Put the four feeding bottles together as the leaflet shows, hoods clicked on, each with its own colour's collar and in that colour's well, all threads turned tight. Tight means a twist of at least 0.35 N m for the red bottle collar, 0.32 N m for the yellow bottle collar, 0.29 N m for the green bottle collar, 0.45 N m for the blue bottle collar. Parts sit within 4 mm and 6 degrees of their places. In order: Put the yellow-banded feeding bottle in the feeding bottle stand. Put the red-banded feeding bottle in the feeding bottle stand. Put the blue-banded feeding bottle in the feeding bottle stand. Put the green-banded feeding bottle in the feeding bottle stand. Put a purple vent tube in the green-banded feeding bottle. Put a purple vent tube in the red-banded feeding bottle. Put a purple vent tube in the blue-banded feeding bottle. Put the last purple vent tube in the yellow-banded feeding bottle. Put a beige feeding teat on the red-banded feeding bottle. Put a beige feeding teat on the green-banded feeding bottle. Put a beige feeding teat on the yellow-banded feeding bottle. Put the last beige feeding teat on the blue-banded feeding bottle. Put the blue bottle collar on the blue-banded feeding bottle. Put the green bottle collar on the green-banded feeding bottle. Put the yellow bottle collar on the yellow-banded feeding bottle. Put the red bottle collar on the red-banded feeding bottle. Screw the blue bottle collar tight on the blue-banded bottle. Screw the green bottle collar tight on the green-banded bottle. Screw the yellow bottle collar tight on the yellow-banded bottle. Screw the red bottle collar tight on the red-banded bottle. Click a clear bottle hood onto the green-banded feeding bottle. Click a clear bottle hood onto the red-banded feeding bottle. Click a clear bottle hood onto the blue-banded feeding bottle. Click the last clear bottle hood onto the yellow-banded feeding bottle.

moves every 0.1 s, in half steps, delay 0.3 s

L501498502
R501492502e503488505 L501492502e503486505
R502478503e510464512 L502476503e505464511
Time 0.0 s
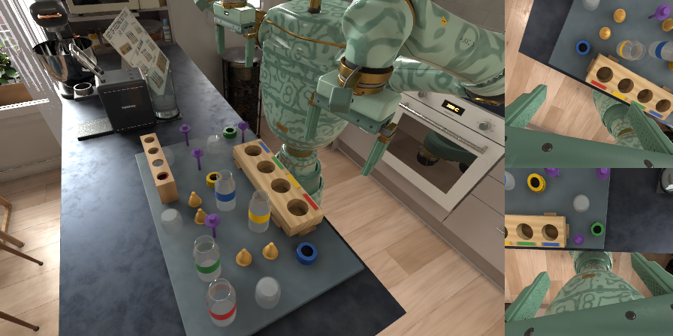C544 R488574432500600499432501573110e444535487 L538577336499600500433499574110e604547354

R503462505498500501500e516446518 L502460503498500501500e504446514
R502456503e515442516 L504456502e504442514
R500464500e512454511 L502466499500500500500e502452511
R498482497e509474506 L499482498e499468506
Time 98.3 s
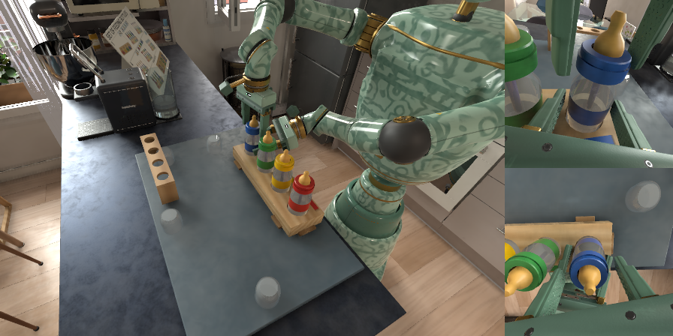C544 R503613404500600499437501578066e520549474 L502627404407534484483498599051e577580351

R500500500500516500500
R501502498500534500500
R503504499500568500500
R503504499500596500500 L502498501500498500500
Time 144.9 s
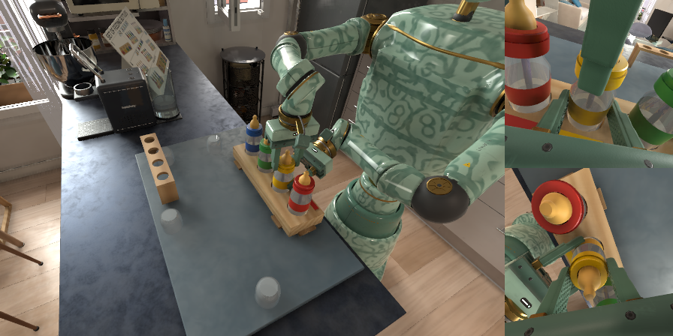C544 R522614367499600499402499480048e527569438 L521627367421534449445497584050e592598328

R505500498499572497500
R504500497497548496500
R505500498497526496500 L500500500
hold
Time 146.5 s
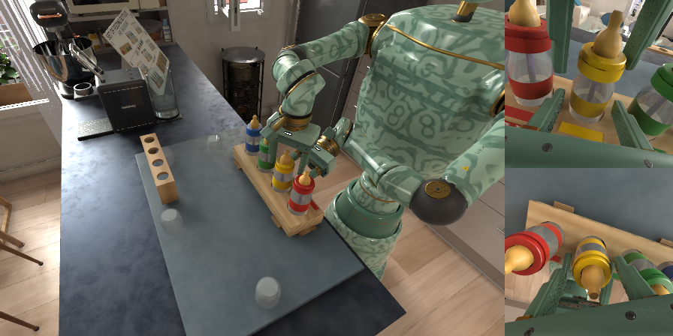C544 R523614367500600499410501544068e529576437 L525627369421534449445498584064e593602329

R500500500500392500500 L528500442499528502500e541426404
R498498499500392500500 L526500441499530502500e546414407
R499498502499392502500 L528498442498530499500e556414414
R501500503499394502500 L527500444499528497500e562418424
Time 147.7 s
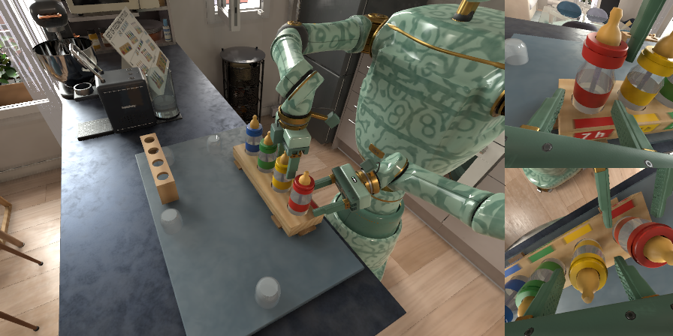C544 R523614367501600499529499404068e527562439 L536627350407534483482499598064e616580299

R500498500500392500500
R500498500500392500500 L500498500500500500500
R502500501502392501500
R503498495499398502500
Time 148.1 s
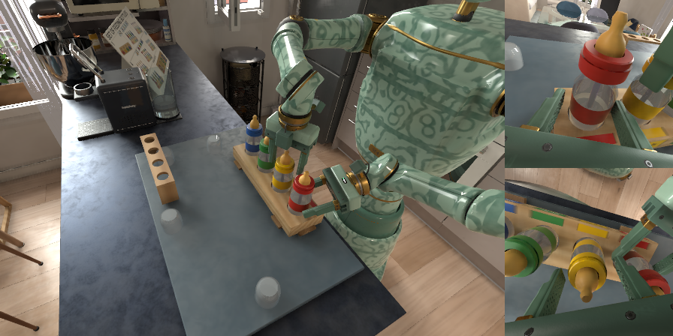C544 R523614367501600499588499452068e527559439 L530627349407534484482499598060e613578301

R517496466500426500500
R536492435500454500500
R546492416499470502500
R545492417499468502500
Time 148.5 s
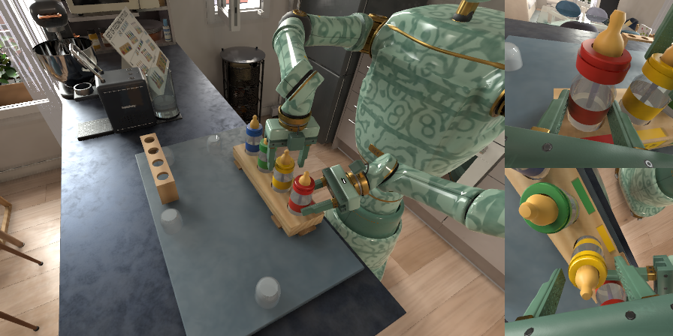C544 R523614366500600499596500527068e528556439 L530627349407534484482498598051e613578301

R528494449499444502500
R510496480499418502500
R500498500499404502500
R499500502500400500500
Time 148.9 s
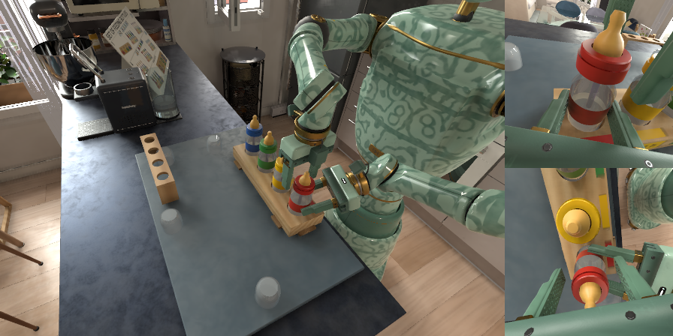C544 R531613351501600499584500554068e539555423 L530627349407534484482498598051e613578301

R500500500500400500500
R500498500502400501500
R500498500502400501500
R502498501500402500500
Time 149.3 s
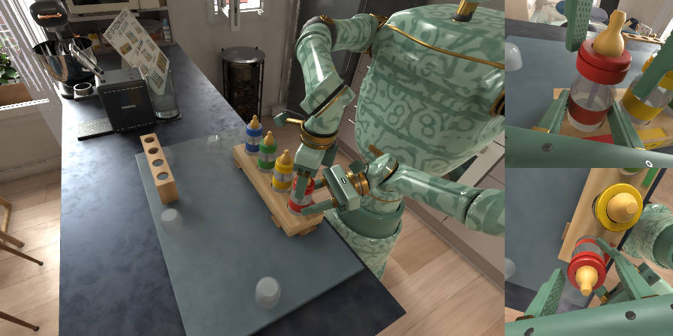C544 R532613349500600499535501594068e541554421 L530627349407534484482499598051e613578301

R502498501500402500500
R499498502501406503500
R500500500502440501500
R502500501500476500500
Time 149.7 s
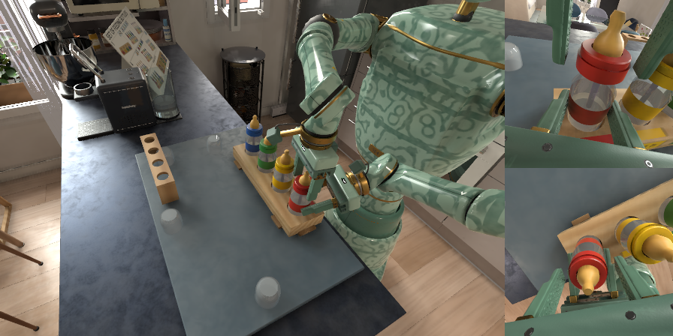C544 R532613349501600499465501594068e542553421 L530627349407534484482498598051e613578300

hold
hold
hold
hold
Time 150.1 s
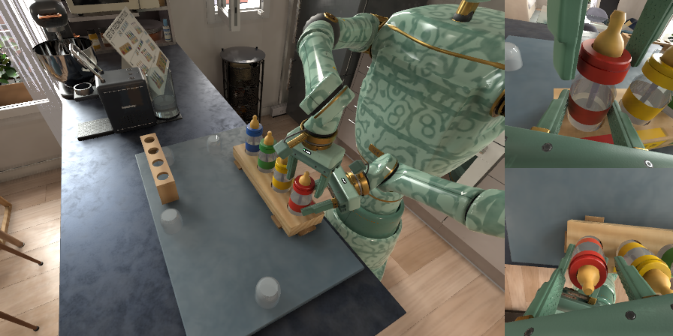C544 R532613349501600499428501569068e542553421 L530627349407534484482498598051e613578300

hold
L502498501
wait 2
R501498498
R501498498501500498467
R501500498
hold
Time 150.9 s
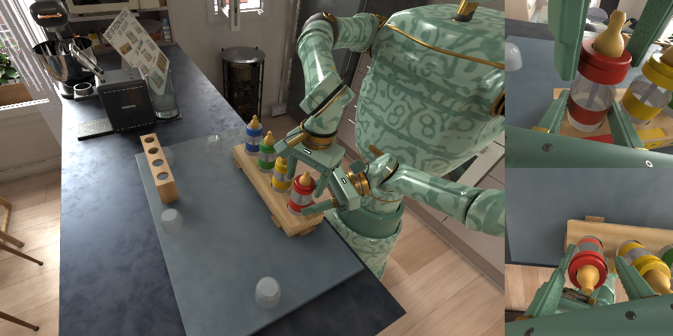C544 R532613349500600499428501569068e542553421 L530627349407534484482498598051e613578300

hold
R502500501499504502500
R502502501499516502500
R500504500500534500500
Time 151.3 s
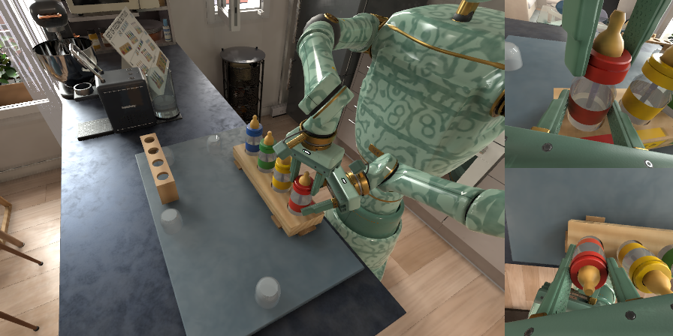C544 R532613349501600499428502569047e542553420 L530627349407534484482498598051e613578300

R500504500500566500500e498512499
R500504500500596500500
R500504500500612500500 L500498500500496500500
R500502500500614500500 L500498500500494500500
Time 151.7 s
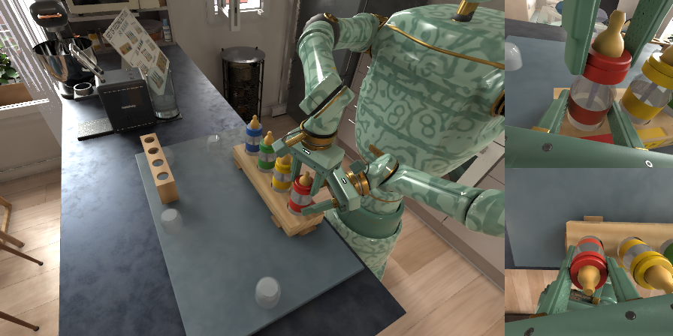C544 R532613349501600499436501577047e542553420 L530627349407534484482498598051e613578301

R502502501500614500500 L502498501500492500500
R502502501498614499500 L502498501500492500500
R502502501498614499500 L502498501500492500500
R502502501498614499500 L502498501500492500500
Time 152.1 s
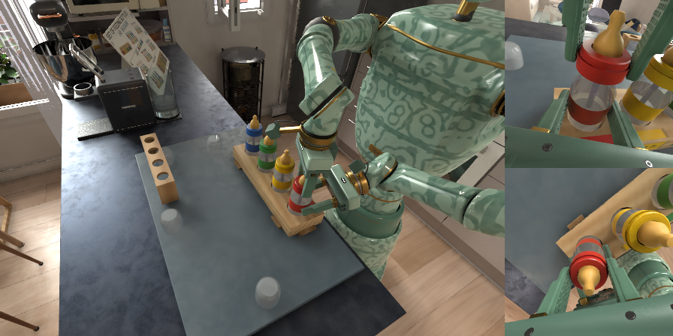C544 R532613349501600500505500600047e542555420 L530627349408534482480498598051e613579301

R503502499500614500500 L500498500500492500500
R501502498500614500500 L500498500500492500500
R503502499497614501500e493514505 L500496500500492500500
R502502501497612501500 L502496501500492500500
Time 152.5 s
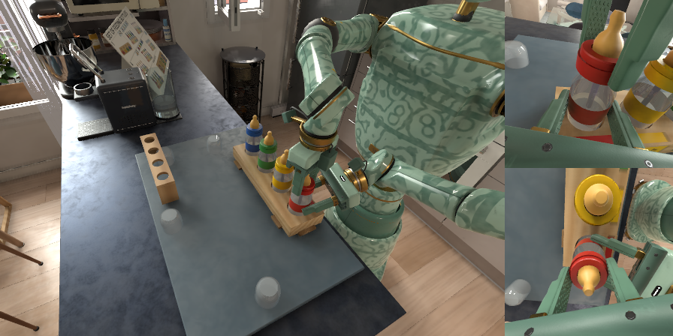C544 R532613349501600500576500565047e542555420 L530627349409534477475499597051e611581302

R502502501498612499500 L502498501500492500500
R501502498498614499500 L500498500500492500500
R501502498497616501500 L500498500500492500500
R503502499497614501500 L500498500500492500500
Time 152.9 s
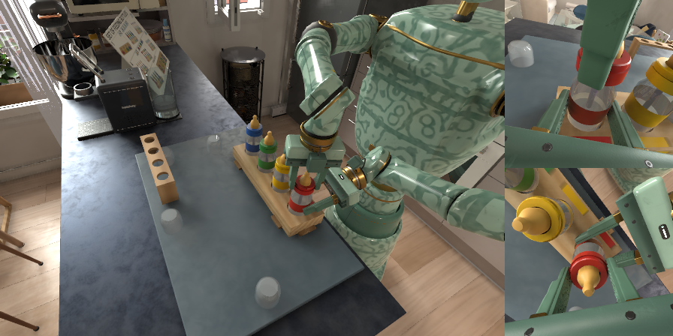C544 R532613349501600500600499490047e541557420 L530627349410534471469499595051e610584304

R503502499498614499500 L502498501500492500500e492504507
R503502499498614499500 L502498501500492500500
R503502499500614500500e500518500 L502498501500494500500
R503502499500614500500 L502498501500494500500
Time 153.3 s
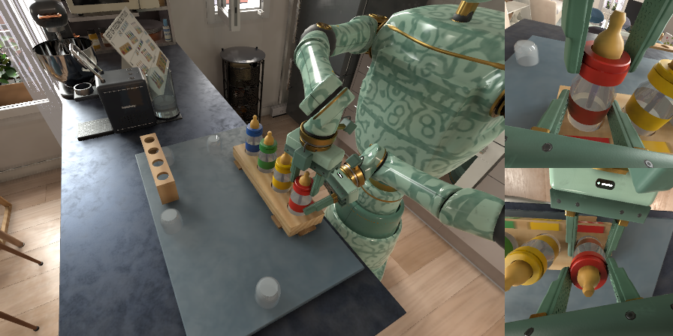C544 R532613349501600499561499421047e541559420 L530627349412534466463498593051e609587305

R503502499498616499500 L502498501500492500500
R502500501498614499500 L500498500498492499500
R502500501498614499500 L500496500498492499500
R503500499500614500500 L502498501500492500500
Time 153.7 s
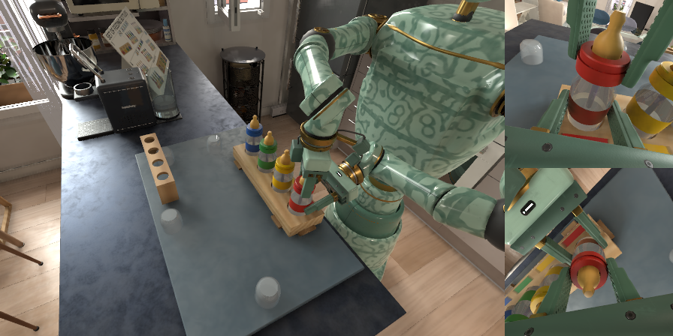C544 R532613349501600500485500401047e541561420 L531627349414534462459498591051e607588307

R503502499500614500500 L502498501500492500500
R503502499500612500500 L502498501500492500500
R502502501498612499500 L500498500498492499500
R502502501498610499500 L500498500498494499500
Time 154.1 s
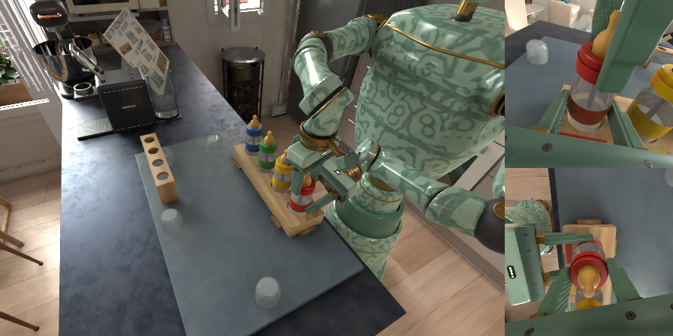C544 R532613349501600499417500444047e541563420 L531627348417534456453498588051e606591309

R502500501500594500500 L500498500498494499500
R503500499500574500500e504516497
R504500500500562500500e505532494 L502498501498496499500
R504502500500552500500e511546492 L502498501498496499500e493500505
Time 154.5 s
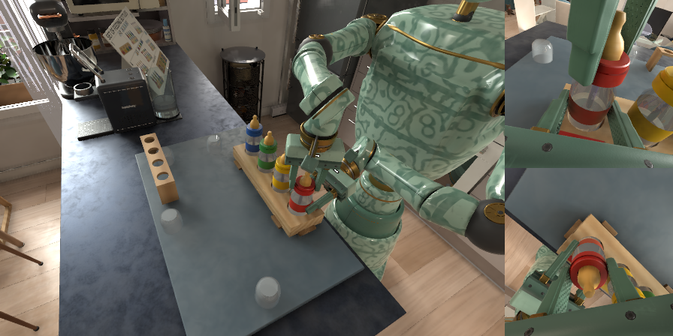C544 R532613349501600499402501520047e541565420 L531627348419534452448498586051e606594311

R504502500501530498500
hold
hold
R504500500500498500515
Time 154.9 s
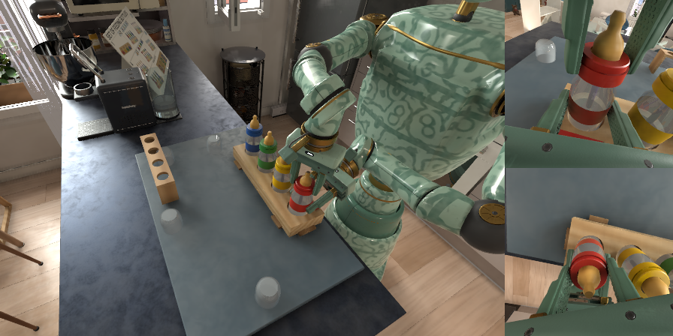C544 R532613349500600499422501563047e542571419 L531627348421534449445497584051e605595312

hold
hold
hold
R500500500500496500500
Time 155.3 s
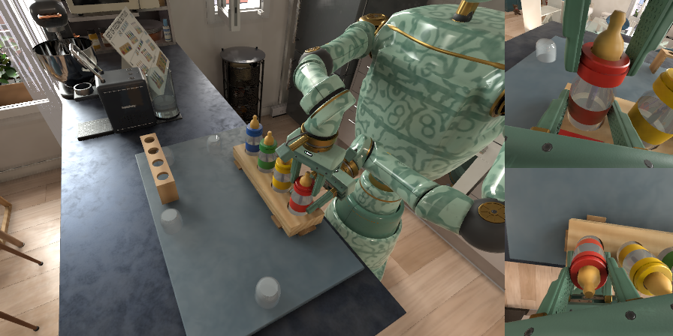C544 R532613349500600499425501567051e542572419 L531627348421534449445497584051e605595312

R500500500500462500500
R499498502500420500500e492476507
R499498502500394500500
R499498502500386500500
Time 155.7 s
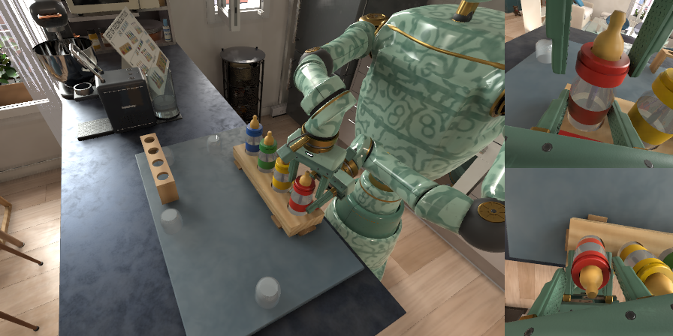C544 R532614348500600499423501564062e542572419 L531627348421534449445498584051e604595312

R502498501500386500500
R500498500500386500500
R500498500500386500500
R500498500500386500500
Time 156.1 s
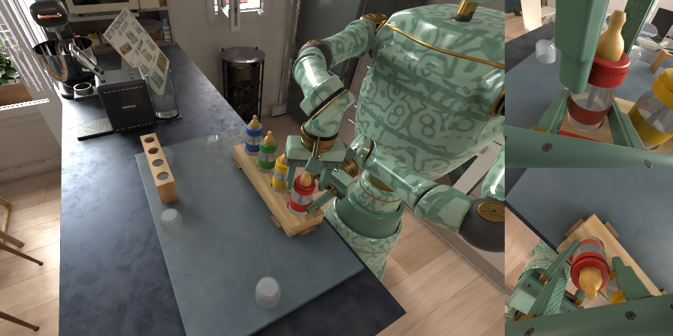C544 R532614349500600499400500493062e541568420 L531627348421534449445498584051e604595312

R499498502500386500500
R499498502500386500500
R502498501500386500500
R500498500500386500500
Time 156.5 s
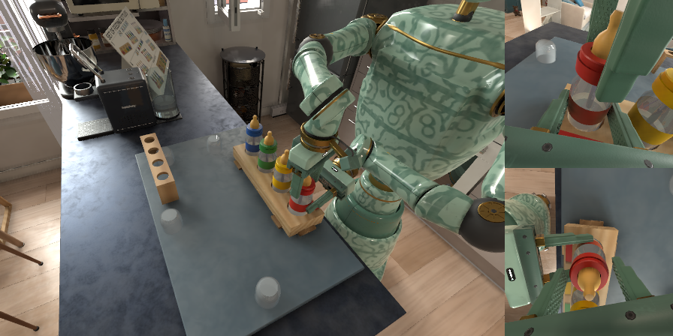C544 R532613349501600499437500422062e541565420 L531627348421534449445498584051e604595312

R500500500500386500500
R500498500499386502500
R502498501499386502500
R500498500500386500500
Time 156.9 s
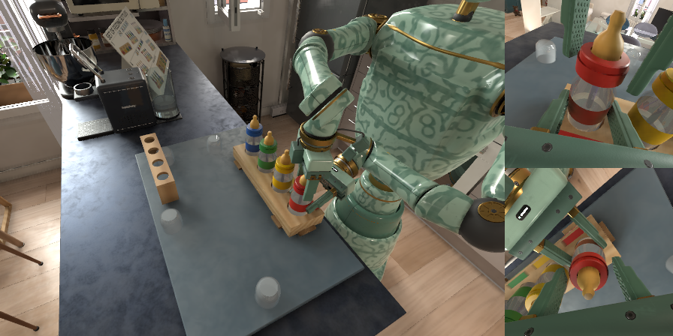C544 R532613349501600499515499401062e541562420 L531627348421534449445498584051e604595312

R500498500500386500500
R500498500500386500500e500498500
R502500501500384500500
R502500501500384500500
